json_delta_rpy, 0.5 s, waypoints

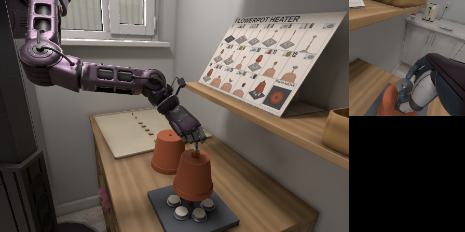R -118 -644 1039, 28 -41 -86, -83 -56 0, 17, tips 14 16 91, 15 53 92, 5 37 54, -9 35 49, -18 34 44. Base. Camera -659 -603 1319, 93 5 -37, 7 -100 5

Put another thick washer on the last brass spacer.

{"arm": {"position": {"x": -0.5, "y": 0.3, "z": -6.7}, "rotation": {"roll": -0.3, "pitch": -0.4, "yaw": -0.6}, "grip": 0.02, "thumb": {"thumb_x": -0.7, "thumb_y": 2.5, "thumb_z": -1.5}, "index": {"index_x": 0.8, "index_y": -6.3, "index_z": -2.4}, "middle": {"middle_x": 0.0, "middle_y": 0.7, "middle_z": -0.6}, "ring": {"ring_x": 0.6, "ring_y": 0.2, "ring_z": -0.6}, "little": {"little_x": 0.4, "little_y": 0.0, "little_z": 0.0}}}
